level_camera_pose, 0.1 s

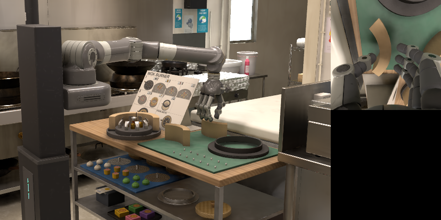R 225 517 2296, -3 100 -2, -77 -4 -64, 46, tips 0 -36 175, 30 33 178, 0 33 178, -30 33 178. Camera 632, 0 21 98, 100 -1 0
R556629824497600498423496436046t500500500i500500500m500500500r500500500

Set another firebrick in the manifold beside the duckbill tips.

R556631824497600498423496436046
